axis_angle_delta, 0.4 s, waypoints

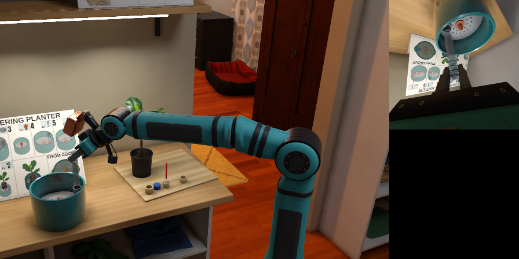R 719 273 1079, 68 29 -67, -38 92 0, 20. Camera -365 990 1779, 57 -71 -42, -77 -64 4

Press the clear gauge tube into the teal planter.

position: -0.1 0.0 -2.8; rotation: 0.31 -0.17 -0.94 0.7; gripper: 1.0
